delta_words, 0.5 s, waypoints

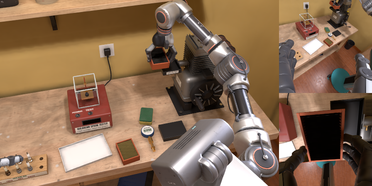R 85 777 1083, -8 99 12, 97 4 25, 75, tips 0 -49 145, 23 44 146, 0 44 147, -23 44 147. L -392 648 476, 48 48 74, 87 -16 -46, 126, tips 0 76 145, 23 -74 147, 0 -74 147, -23 -74 147. Base. Camera 2012, -1 68 74, 100 1 0

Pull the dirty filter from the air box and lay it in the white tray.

R left 149 down 43 near 124 tipaway 10 ccw 4 tipleft 10 close 15t500517499i500491499m500490499r500490499 L right 0 B500500500
